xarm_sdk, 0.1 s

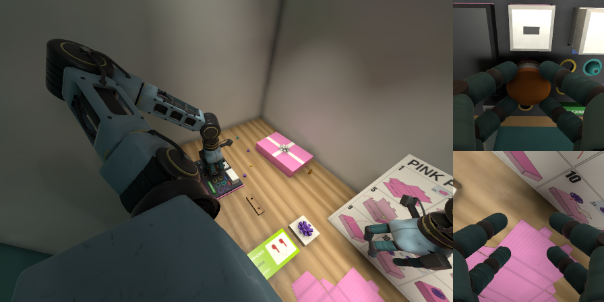R 478 -55 116, 0 0 -100, 65 -76 0, 36, tips 19 -26 131, 19 26 131, -19 26 131, -19 -26 131. L 244 440 46, 0 0 -100, -1 -100 0, 18, tips 20 17 130, 19 -18 130, -19 -18 131, -19 18 130. Base. Head 60 46. Camera 93 71 563, 35 60 -72, 86 -51 0
right.set_servo_cartesian([477.9, -55.4, 116.4, 179.9, -0.1, 40.2])
right.set_gripper_position(277)
right.move_thumb(18.5, -26.4, 131.2)
right.move_index(18.6, 26.2, 131.1)
right.move_middle(-18.6, 26.1, 130.9)
right.move_ring(-18.6, -25.9, 131.0)
left.set_servo_cartesian([243.8, 439.7, 46.5, 180.0, 0.2, -0.4])
left.set_gripper_position(139)
left.move_thumb(19.6, 16.8, 129.9)
left.move_index(18.6, -17.6, 130.4)
left.move_middle(-18.6, -17.6, 130.5)
left.move_ring(-18.6, 18.2, 130.5)
base.move(0.0, 0.0, 0.0)
head.move(59.6, 46.0)

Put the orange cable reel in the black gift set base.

right.set_servo_cartesian([477.8, -55.4, 116.5, 179.9, 0.0, 40.2])
right.set_gripper_position(274)
right.move_thumb(18.5, -25.7, 130.8)
right.move_index(18.6, 26.4, 131.1)
right.move_middle(-18.6, 26.4, 130.8)
right.move_ring(-18.6, -25.8, 130.9)
left.set_servo_cartesian([244.2, 439.7, 40.7, 180.0, 0.2, -0.4])
left.set_gripper_position(24)
left.move_thumb(18.6, 9.4, 127.6)
left.move_index(19.6, -2.6, 124.4)
left.move_middle(-17.6, -4.5, 125.5)
left.move_ring(-17.6, 3.3, 125.2)
head.move(59.5, 46.0)
